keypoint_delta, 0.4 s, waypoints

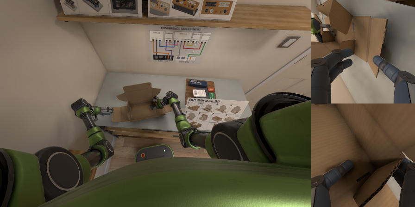R -36 866 464, -64 63 43, 27 -34 90, 54, tips 0 -28 143, 12 44 146, -12 44 147. L -379 808 343, 72 67 20, -66 74 -9, 38, tips 0 28 146, 12 -28 147, -12 -28 146. Base. Camera 892, 0 88 47, 100 0 0

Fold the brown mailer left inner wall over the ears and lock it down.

R498510496502504498503499505t500491502i500494500m500494500 L481537497496504499503497500t500502499i500500500m500500500 B500500500
